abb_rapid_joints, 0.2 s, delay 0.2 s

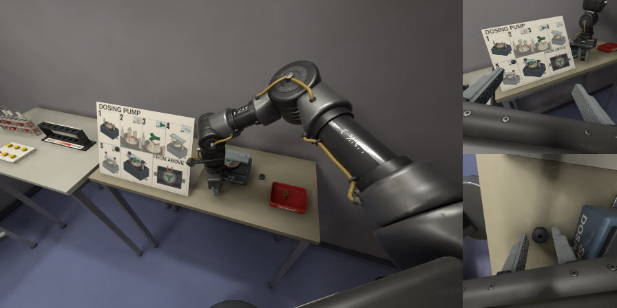R joints 99 1 -127 84 -54 13 -86, 543 -63 883, 0 0 -100, 98 -18 0, 38. L joints 12 101 -57 106 33 40 -119, 446 468 1083, 63 -76 -15, -76 -56 -34, 110. Torso joints 767. Head -14 44. Camera 130 -20 1467, 70 -17 -70, -24 -97 0
T_ROB_R: MoveAbsJ [98.8,1.2,-126.7,83.9,-54.3,12.7,-85.8], vmax, fine, tool0;
T_ROB_R: g_MoveTo 37.8;
T_ROB_L: MoveAbsJ [11.8,100.7,-57.1,106.3,33.5,40.3,-119.1], vmax, fine, tool0;
T_ROB_L: g_MoveTo 110.0;
Set_torso [767.3];
Set_head [-13.9,44.1];

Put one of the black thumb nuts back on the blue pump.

T_ROB_R: MoveAbsJ [97.8,1.0,-127.1,83.1,-53.8,12.1,-86.1], vmax, fine, tool0;
T_ROB_L: MoveAbsJ [11.8,100.7,-57.1,106.3,33.4,40.3,-119.1], vmax, fine, tool0;
